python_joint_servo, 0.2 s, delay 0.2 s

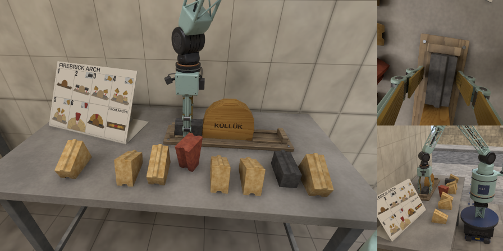R joints 51 41 108 -1 31 -51, 500 -577 58, 0 -1 -100, 1 -100 1, 84. Torso joints 20. Camera 432 148 514, 8 -84 -53, -100 -9 0
arm.servo_j([0.883, 0.707, 1.880, -0.015, 0.549, -0.883])
arm.gripper.move(0.084)
torso.move(0.020)

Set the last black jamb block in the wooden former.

arm.servo_j([0.888, 0.688, 1.883, -0.010, 0.568, -0.893])
